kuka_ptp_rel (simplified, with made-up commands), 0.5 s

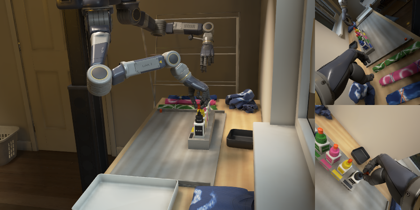R joints 68 51 -95 104 37 -60 24, 491 -202 196, 0 1 -100, 97 26 0, 4, tips 15 36 124, 23 53 125, 6 58 125, -10 43 56, -22 42 51. L joints 66 70 -85 65 107 -87 -94, 464 348 227, 1 0 -100, 1 100 0, 37, tips 15 -21 124, 24 -73 125, 6 -73 125, -10 -40 66, -21 -39 59. Torso joints 734. Base. Camera 652 -1601 674, -22 92 -32, 97 22 -5

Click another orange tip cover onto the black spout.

R: PTP_REL {A1 -0.32, A2 -0.80, A3 -0.69, A4 -0.94, A5 -1.29, A6 0.48, A7 0.08}
R: GRIP(0.0)
L: GRIP(37.4)
